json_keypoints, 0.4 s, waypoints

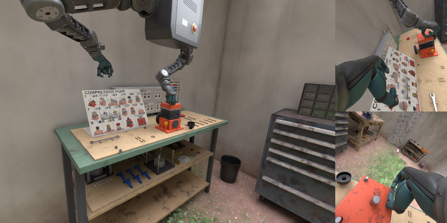R 73 -157 198, -1 0 -100, -93 37 0, 6, tips 18 32 106, 18 62 108, 7 43 74, -10 40 66. L 341 160 362, 0 0 -100, -26 97 0, 30, tips 15 -16 107, 16 -78 108, 6 -44 74, -10 -40 66. Base. Camera -484 791 425, 51 -83 -24, -84 -53 6
{"right": {"points": [74.0, -156.1, 318.4, 85.5, -161.4, 198.3, 61.2, -151.7, 198.4], "thumb": [17.8, 31.6, 106.3], "index": [17.9, 62.4, 108.0], "middle": [6.6, 43.3, 74.1], "ring": [-10.0, 40.5, 65.8]}, "left": {"points": [341.7, 159.5, 481.8, 334.7, 183.5, 361.8, 347.6, 135.5, 361.7], "thumb": [15.4, -16.3, 106.9], "index": [16.1, -78.2, 107.7], "middle": [6.2, -43.8, 74.0], "ring": [-10.2, -40.0, 65.7]}, "base": [0.0, 0.0, 0.000]}

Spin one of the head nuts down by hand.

{"right": {"points": [72.3, -155.6, 317.7, 83.1, -149.9, 197.6, 60.1, -162.9, 197.8], "thumb": [17.9, 31.7, 106.3], "index": [17.2, 62.4, 107.8], "middle": [6.6, 43.4, 74.3], "ring": [-10.0, 40.5, 65.9]}, "left": {"points": [341.5, 159.9, 481.5, 334.3, 184.1, 361.6, 347.4, 135.6, 361.5], "thumb": [15.0, -16.2, 106.9], "index": [16.2, -77.6, 107.6], "middle": [6.2, -44.0, 73.9], "ring": [-10.2, -40.4, 65.1]}, "base": [0.0, -0.1, 0.000]}
